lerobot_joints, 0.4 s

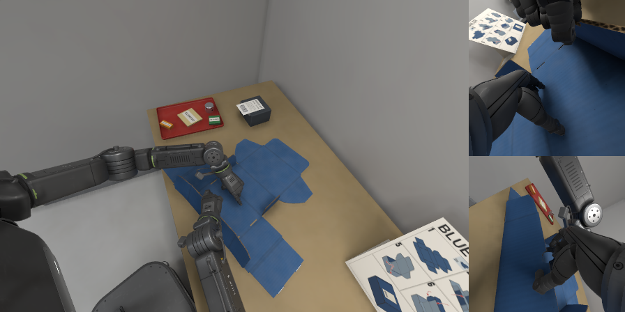R joints 50 37 -69 117 33 -51 16, 492 -2 898, 35 9 -93, 49 83 26, 34, tips 14 6 91, 13 70 92, 5 36 63, -8 34 56, -18 33 50. L joints 58 14 -59 58 82 -67 -55, 585 11 832, 1 0 -100, -9 100 0, 56, tips 11 8 104, 10 -85 105, 5 -37 58, -8 -34 52, -18 -33 47. Torso joints 709. Base. Camera 351 -241 1571, 40 42 -81, 75 -66 2
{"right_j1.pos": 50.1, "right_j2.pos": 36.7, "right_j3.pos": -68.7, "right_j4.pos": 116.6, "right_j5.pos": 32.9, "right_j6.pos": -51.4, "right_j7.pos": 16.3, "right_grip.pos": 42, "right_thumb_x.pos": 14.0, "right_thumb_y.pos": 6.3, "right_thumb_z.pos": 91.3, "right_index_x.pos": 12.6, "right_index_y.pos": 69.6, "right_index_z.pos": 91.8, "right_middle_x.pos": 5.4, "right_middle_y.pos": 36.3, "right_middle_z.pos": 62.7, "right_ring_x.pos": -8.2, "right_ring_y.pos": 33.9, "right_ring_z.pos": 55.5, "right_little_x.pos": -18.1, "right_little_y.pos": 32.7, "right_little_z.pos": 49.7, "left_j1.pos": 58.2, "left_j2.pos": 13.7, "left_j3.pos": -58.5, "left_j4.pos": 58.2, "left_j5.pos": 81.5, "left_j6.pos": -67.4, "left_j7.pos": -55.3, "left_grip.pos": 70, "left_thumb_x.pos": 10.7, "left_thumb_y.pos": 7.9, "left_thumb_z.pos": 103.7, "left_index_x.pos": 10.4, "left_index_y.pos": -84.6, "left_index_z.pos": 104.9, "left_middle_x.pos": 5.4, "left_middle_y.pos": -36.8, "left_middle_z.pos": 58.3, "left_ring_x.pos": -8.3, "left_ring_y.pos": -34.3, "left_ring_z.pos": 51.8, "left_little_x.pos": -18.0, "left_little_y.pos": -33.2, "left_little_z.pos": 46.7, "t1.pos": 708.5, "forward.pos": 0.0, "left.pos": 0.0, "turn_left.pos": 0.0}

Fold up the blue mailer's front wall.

{"right_j1.pos": 47.6, "right_j2.pos": 37.3, "right_j3.pos": -66.8, "right_j4.pos": 122.9, "right_j5.pos": 27.4, "right_j6.pos": -57.2, "right_j7.pos": 23.2, "right_grip.pos": 39, "right_thumb_x.pos": 13.0, "right_thumb_y.pos": 7.7, "right_thumb_z.pos": 90.8, "right_index_x.pos": 12.5, "right_index_y.pos": 69.7, "right_index_z.pos": 91.8, "right_middle_x.pos": 5.5, "right_middle_y.pos": 36.3, "right_middle_z.pos": 62.8, "right_ring_x.pos": -8.3, "right_ring_y.pos": 34.1, "right_ring_z.pos": 55.5, "right_little_x.pos": -18.0, "right_little_y.pos": 32.7, "right_little_z.pos": 49.6, "left_j1.pos": 57.5, "left_j2.pos": 13.2, "left_j3.pos": -58.7, "left_j4.pos": 56.5, "left_j5.pos": 81.7, "left_j6.pos": -67.0, "left_j7.pos": -56.8, "left_grip.pos": 51, "left_thumb_x.pos": 12.7, "left_thumb_y.pos": 4.8, "left_thumb_z.pos": 104.6, "left_index_x.pos": 12.5, "left_index_y.pos": -83.4, "left_index_z.pos": 105.0, "left_middle_x.pos": 5.4, "left_middle_y.pos": -36.7, "left_middle_z.pos": 60.1, "left_ring_x.pos": -8.4, "left_ring_y.pos": -34.3, "left_ring_z.pos": 52.9, "left_little_x.pos": -17.8, "left_little_y.pos": -32.8, "left_little_z.pos": 48.1, "t1.pos": 707.8, "forward.pos": -0.1, "left.pos": -0.2, "turn_left.pos": 0.0}
